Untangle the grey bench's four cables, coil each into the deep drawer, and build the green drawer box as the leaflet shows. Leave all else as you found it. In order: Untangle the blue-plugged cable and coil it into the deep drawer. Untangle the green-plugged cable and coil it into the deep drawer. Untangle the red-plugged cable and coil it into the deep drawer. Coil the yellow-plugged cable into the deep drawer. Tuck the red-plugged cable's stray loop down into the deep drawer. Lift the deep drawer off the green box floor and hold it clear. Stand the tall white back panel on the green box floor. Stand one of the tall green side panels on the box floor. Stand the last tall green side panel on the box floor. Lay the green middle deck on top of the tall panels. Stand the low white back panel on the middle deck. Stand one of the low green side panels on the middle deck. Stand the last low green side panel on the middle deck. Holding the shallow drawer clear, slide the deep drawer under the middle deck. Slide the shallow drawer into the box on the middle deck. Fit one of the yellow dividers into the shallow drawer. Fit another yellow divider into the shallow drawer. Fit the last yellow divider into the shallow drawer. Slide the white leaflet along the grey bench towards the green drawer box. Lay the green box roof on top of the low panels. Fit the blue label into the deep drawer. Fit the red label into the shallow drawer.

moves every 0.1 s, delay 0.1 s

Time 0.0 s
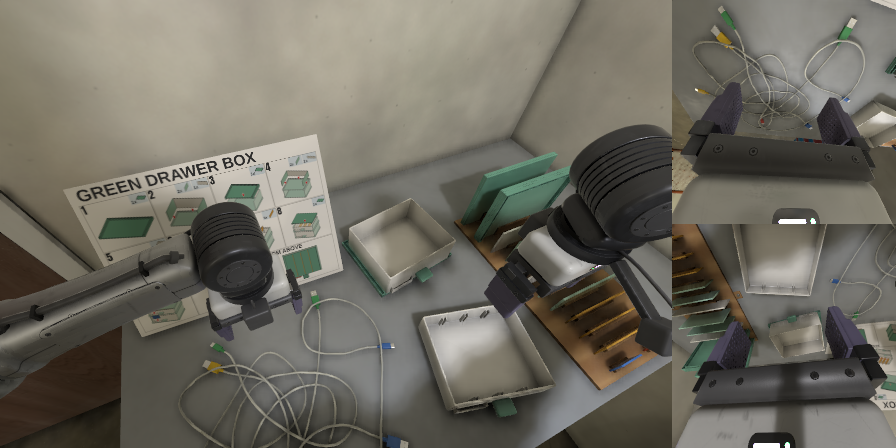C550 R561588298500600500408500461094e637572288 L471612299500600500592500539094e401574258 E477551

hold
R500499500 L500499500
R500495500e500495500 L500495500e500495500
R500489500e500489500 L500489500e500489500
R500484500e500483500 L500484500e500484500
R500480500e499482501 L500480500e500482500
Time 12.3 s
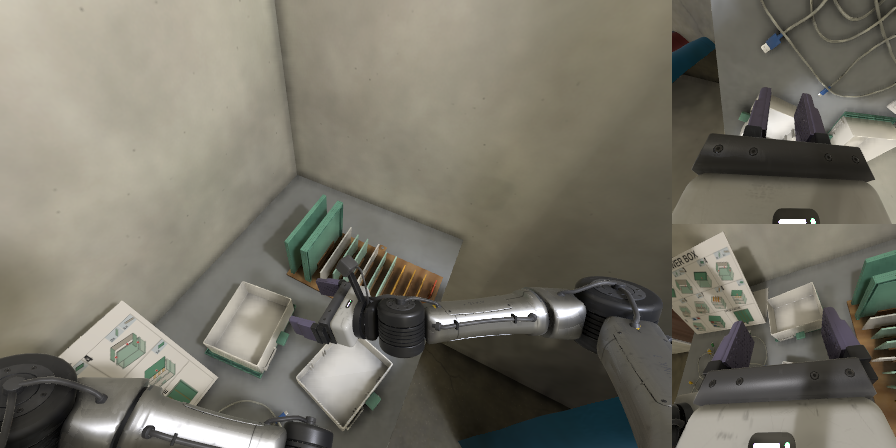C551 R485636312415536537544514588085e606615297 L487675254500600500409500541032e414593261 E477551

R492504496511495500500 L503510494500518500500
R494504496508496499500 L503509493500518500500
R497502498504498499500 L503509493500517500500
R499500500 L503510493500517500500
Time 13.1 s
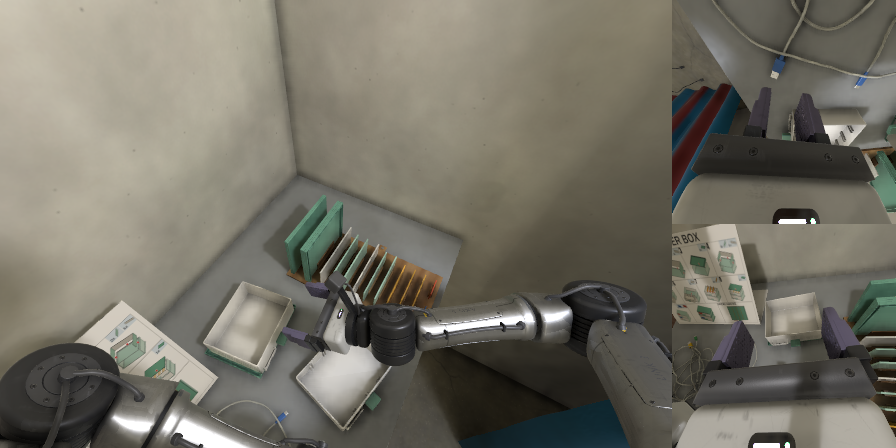C551 R481638311412532536538500593085e603617297 L490683248499600500444499583032e422595265 E477551

L502507495500512500500e504504501
L502505497500510500500
R500500500 L501503498500506500500
hold
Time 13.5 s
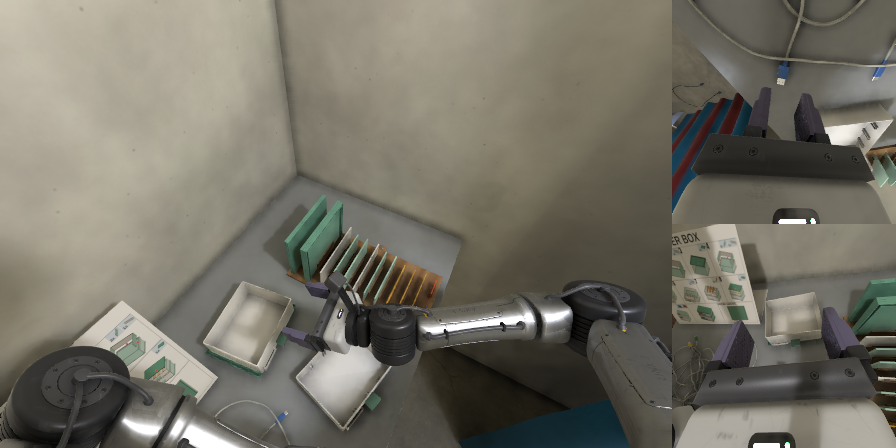C551 R481638311412532536538500593085e603617297 L491686246500600500458500591032e423597265 E477551

hold
hold
E508503
E532512
E565524
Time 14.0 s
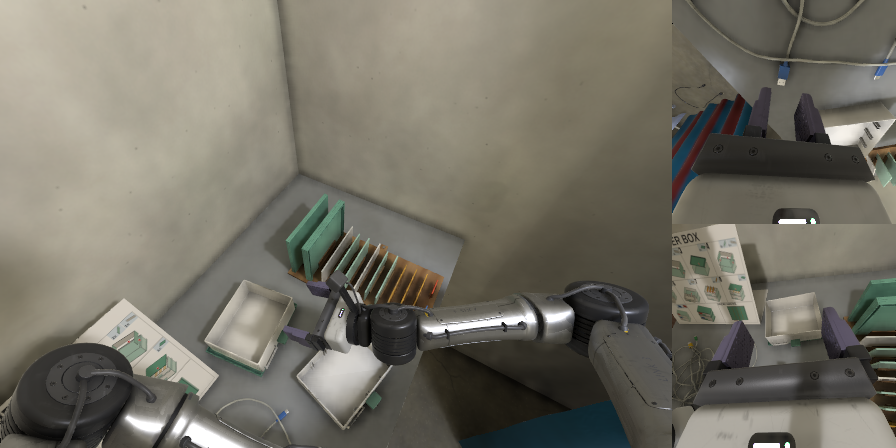C551 R482638311413532536538500592085e604617296 L491686246500600500460500591032e424597265 E478551

E596536
E614543
E614543
E596536
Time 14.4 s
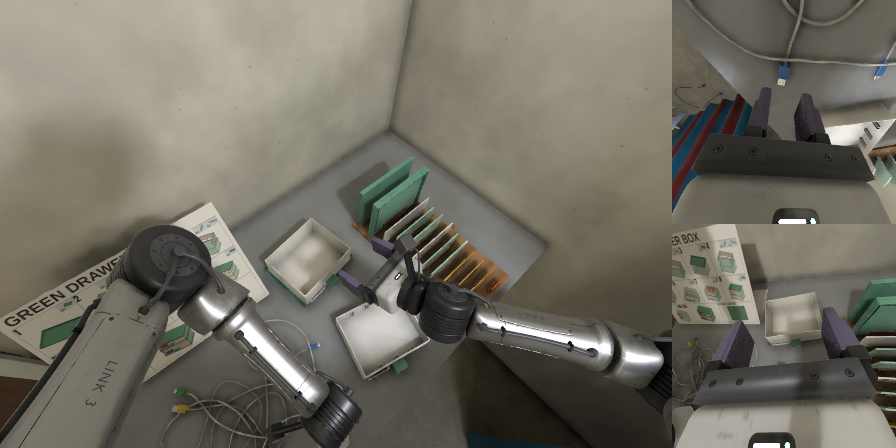C558 R512637313429532563567500574085e622616259 L499685249500600500492500600032e442596290 E501560

E563524
hold
hold
hold
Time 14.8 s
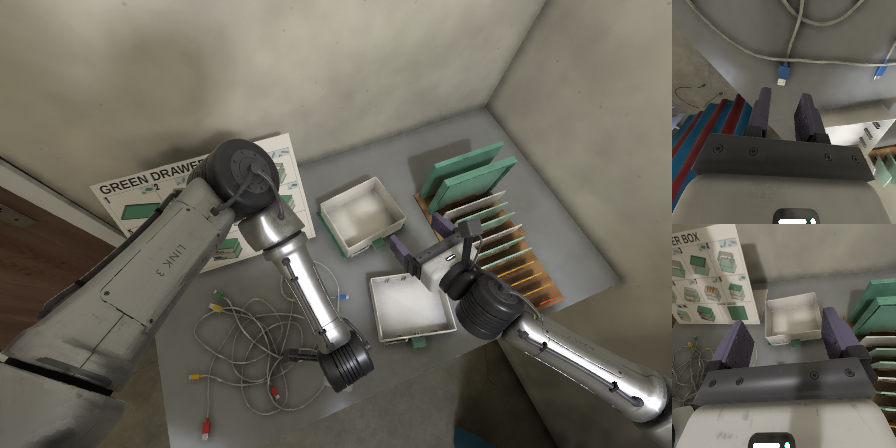C566 R537635307454532583588500548085e624615220 L504684251500600501525500597032e464595308 E517566

hold
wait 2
L499507500500501500500e492511499
L497514500500502500500e485520498
L496515500e488518497
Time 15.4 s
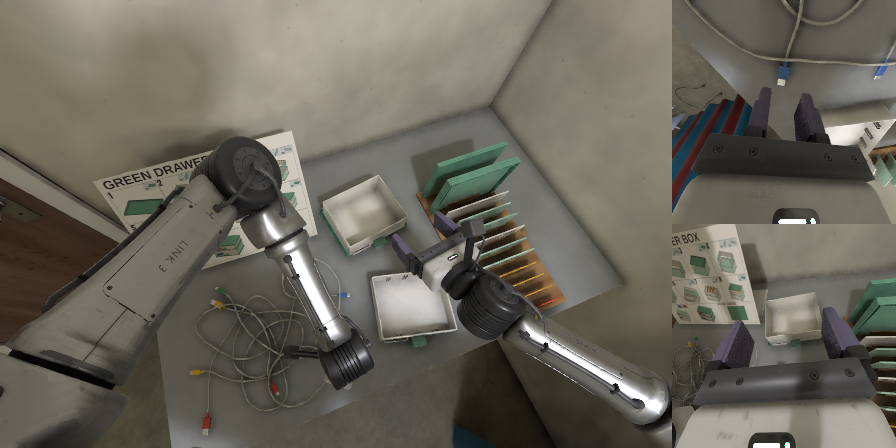C566 R538635307455532584588500547085e623615218 L504685251500600501527499596032e464596308 E517566

L497512500500501500500
L499508500
hold
hold
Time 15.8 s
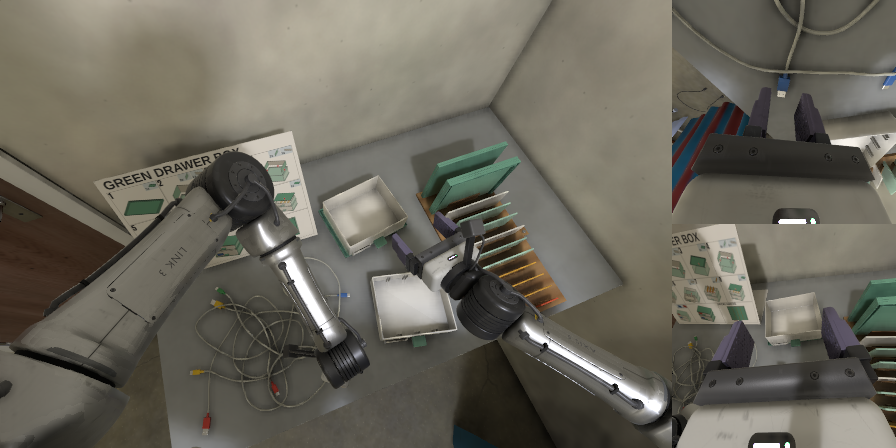C566 R538636307455532584588500547085e623615218 L503690251500600501529500596032e461602307 E517566

hold
hold
L501507500
L502515499499501500500
L503520499
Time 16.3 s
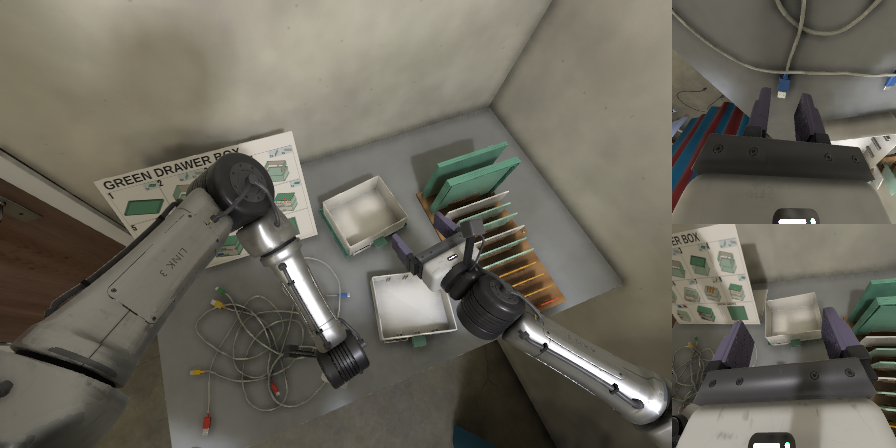C566 R538635307455532584588500547085e623615218 L503691251500600501529500596032e461603307 E517566

L503520499
L502517499500500499500
L500512500
L500506500
